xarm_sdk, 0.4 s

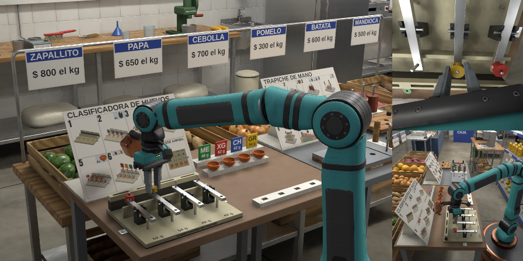R 547 335 83, 0 0 -100, -39 92 0, 25. Camera -842 872 767, 85 -42 -32, -44 -90 0
arm.set_servo_cartesian([546.9, 335.1, 83.0, 179.7, 0.0, -157.0])
arm.set_gripper_position(193)

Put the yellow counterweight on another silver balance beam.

arm.set_servo_cartesian([546.1, 334.9, 76.0, 179.7, 0.0, -156.9])
arm.set_gripper_position(116)
